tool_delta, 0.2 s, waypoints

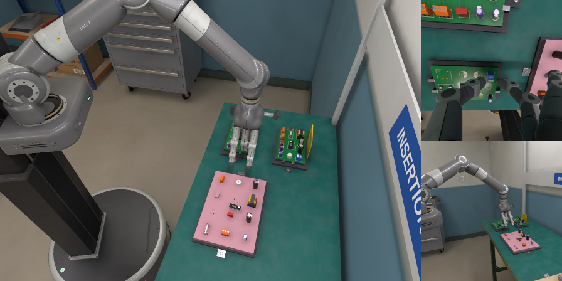R 100 745 692, -2 100 -5, -27 -6 -96, 23, tips 0 -24 176, 30 117 164, 0 21 178, -30 114 165. Camera 811, -3 73 69, 100 4 0

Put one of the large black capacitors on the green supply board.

R500500500500500500501t500500500i500507494m500500500r500510492
